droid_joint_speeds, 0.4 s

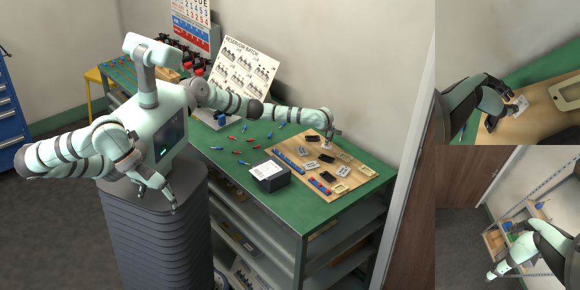R joints 44 127 -11 98 150 -94 41, 356 -433 504, 0 0 -100, 100 0 0, 81, tips 13 -10 103, 18 89 104, 3 90 105. L joints 33 47 -7 64 46 -112 121, 494 586 43, 1 0 -100, 3 -100 0, 15, tips 12 -25 105, 20 -53 105, 5 -53 105. Torso joints 310. Base. Camera 899 -1059 1284, -40 69 -60, 88 48 -4

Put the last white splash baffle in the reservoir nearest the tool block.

[0.00, 0.00, 0.00, 0.00, 0.00, 0.00, 0.00, 0.00, 0.000, 0.000, 0.000, 0.000, 0.000, 0.000, 0.000, 0.000, 0.000, -0.03, -0.02, -0.03, -0.05, -0.05, 0.11, -0.02, 0.81, 0.000, 0.000, 0.000, 0.000, 0.000, 0.000, 0.000, 0.000, 0.000, 0.000, 0.000, 0.000, 0.000]
